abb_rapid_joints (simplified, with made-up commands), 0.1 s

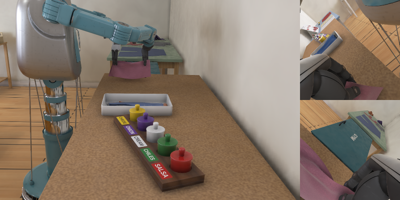R joints 76 11 -80 66 89 -56 -31, 529 44 106, 0 0 -100, 19 98 0, 0, tips 15 32 124, 21 44 124, 4 45 125. L joints 78 44 -91 116 93 -52 -34, 352 73 106, 0 0 -100, 17 99 0, 0, tips 21 -46 122, 21 -61 124, 8 -48 126. Torso joints 359. Base. Camera 151 -1648 458, 23 92 -32, 97 -23 3
T_ROB_R: MoveAbsJ [76.5,10.9,-79.6,66.2,88.9,-55.8,-31.0], v10, fine, tool0;
T_ROB_R: g_MoveTo 0.0;
T_ROB_R: Set_thumb [15.1,32.4,123.9];
T_ROB_R: Set_index [21.1,44.2,123.5];
T_ROB_R: Set_middle [4.1,44.9,124.7];
T_ROB_L: MoveAbsJ [78.2,43.8,-91.1,116.0,93.3,-51.8,-34.2], v10, fine, tool0;
T_ROB_L: g_MoveTo 0.0;
T_ROB_L: Set_thumb [21.2,-45.5,121.6];
T_ROB_L: Set_index [21.3,-60.6,123.6];
T_ROB_L: Set_middle [7.5,-48.1,126.1];
Set_torso [359.0];
Set_base [0.0,0.0,0.0];

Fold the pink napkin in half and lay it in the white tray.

T_ROB_R: MoveAbsJ [77.6,11.1,-78.2,63.7,90.8,-57.8,-34.2], v150, fine, tool0;
T_ROB_R: Set_thumb [17.4,56.8,114.5];
T_ROB_R: Set_index [18.5,30.5,116.6];
T_ROB_R: Set_middle [5.1,37.5,120.3];
T_ROB_L: MoveAbsJ [79.6,41.3,-89.9,113.5,94.7,-53.1,-33.5], v150, fine, tool0;
T_ROB_L: Set_thumb [18.0,-61.5,114.2];
T_ROB_L: Set_index [20.3,-51.4,120.3];
T_ROB_L: Set_middle [4.8,-39.0,120.5];
Set_base [0.0,-0.1,0.0];
